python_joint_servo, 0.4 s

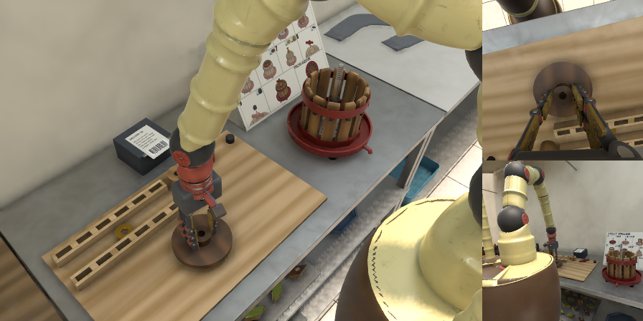R joints -27 22 43 93 0 21 28, 475 232 64, 0 0 -100, 2 100 0, 42. Torso joints 343. Base. Camera -13 509 884, 54 -43 -72, -61 -79 1
arm.servo_j([-0.478, 0.392, 0.757, 1.620, 0.004, 0.371, 0.497])
arm.gripper.move(0.042)
torso.move(0.343)
base.move(0.000, 0.000, 0.000)

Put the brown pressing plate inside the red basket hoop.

arm.servo_j([-0.362, 0.229, 0.708, 1.723, 0.004, 0.484, 0.381])
arm.gripper.move(0.032)
